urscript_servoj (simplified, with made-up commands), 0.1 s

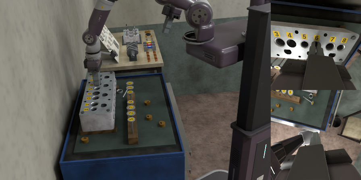R joints -43 22 18 102 39 26 -79, 341 156 273, 2 40 -92, 100 -4 0, 0. L joints 56 55 6 90 -1 29 3, 312 562 124, 1 2 -100, 85 -53 0, 7. Torso joints 959. Base. Camera -854 950 736, 78 -39 -48, -48 -87 -8
right: servoj([-0.7495, 0.3789, 0.3160, 1.7866, 0.6883, 0.4529, -1.3725])
right: rq_move(255)
left: servoj([0.9750, 0.9532, 0.0996, 1.5684, -0.0103, 0.5030, 0.0458])
left: rq_move(236)
set_torso([0.959])
set_base([0.000, 0.000, 0.0000])

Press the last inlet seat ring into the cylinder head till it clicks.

right: servoj([-0.7515, 0.3850, 0.3081, 1.7804, 0.6748, 0.4591, -1.3562])
left: servoj([0.9770, 0.9824, 0.1054, 1.5521, -0.0025, 0.4967, 0.0373])
left: rq_move(232)
set_torso([0.958])
set_base([0.000, 0.000, 0.0001])
